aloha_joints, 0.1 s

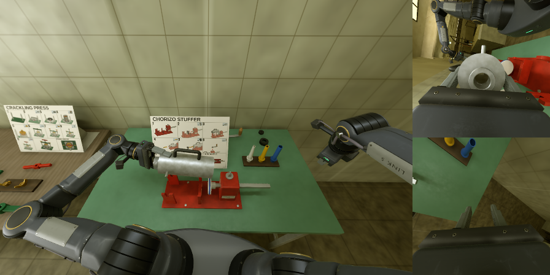R joints 91 7 90 105 130 -59 -30, 436 -387 293, 33 -29 -90, 62 -65 44, 44. L joints 84 73 94 106 -10 80 17, 345 207 258, -18 -98 -12, -13 14 -98, 86. Torso joints 537. Base. Head 8 46. Camera 52 13 732, 69 10 -72, 15 -99 0
[1.462, 1.279, 1.639, 1.845, -0.171, 1.396, 0.295, 0.78, 1.595, 0.116, 1.573, 1.839, 2.274, -1.036, -0.515, 0.40, 0.537, 0.000, 0.000, 0.000, 0.147, 0.802]

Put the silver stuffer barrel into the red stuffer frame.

[1.526, 1.416, 1.571, 1.827, -0.230, 1.463, 0.140, 0.69, 1.601, 0.114, 1.578, 1.838, 2.277, -1.037, -0.518, 0.40, 0.536, 0.000, 0.000, 0.000, 0.146, 0.802]
